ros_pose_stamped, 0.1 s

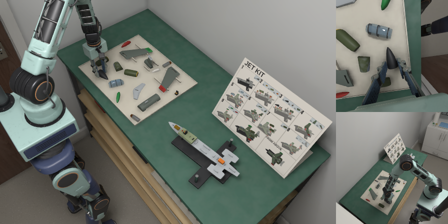R 378 239 32, 0 0 -100, -99 -12 0, 35. Base. Camera -73 -856 1203, 38 47 -80, 78 -62 0
pose: {position: {x: 0.3782, y: 0.2390, z: 0.0321}, orientation: {x: -0.749, y: 0.663, z: 0.000, w: 0.000}}
gripper: {position: 0.0355}
base: {forward: 0.0000, left: 0.0000, turn_left: 0.000}

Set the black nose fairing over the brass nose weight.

pose: {position: {x: 0.3783, y: 0.2376, z: 0.0481}, orientation: {x: -0.743, y: 0.669, z: 0.000, w: 0.000}}
gripper: {position: 0.0330}
base: {forward: 0.0000, left: -0.0002, turn_left: 0.000}
